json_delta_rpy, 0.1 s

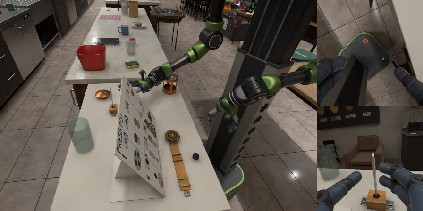R 568 -240 134, 99 -13 -9, -13 -99 0, 26, tips 0 -22 145, 12 21 147, -12 21 147. L 228 135 71, -1 1 -100, 65 -76 -1, 76, tips 0 47 145, 12 -46 147, -12 -46 146. Base. Camera 791 506 642, -40 -68 -62, -88 48 5

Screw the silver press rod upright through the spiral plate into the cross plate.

{"right": {"position": {"x": 2.1, "y": -0.6, "z": -0.2}, "rotation": {"roll": 0.0, "pitch": 0.0, "yaw": -0.5}}}
